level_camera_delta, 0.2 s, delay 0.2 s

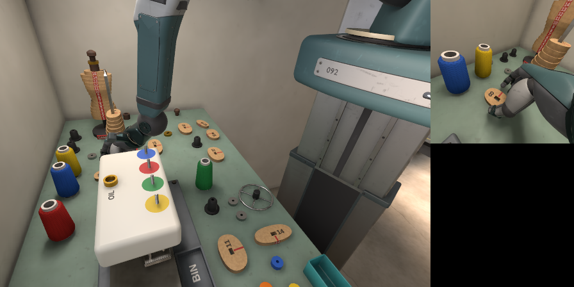R -299 446 515, -35 88 -31, -66 0 75, 35, tips 15 12 124, 15 81 125, 6 43 74. Base. Camera 478, 4 54 84, 100 -7 0

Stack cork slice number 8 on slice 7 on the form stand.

R501515500500500500501t500500500i500500500m500501500 B500500500
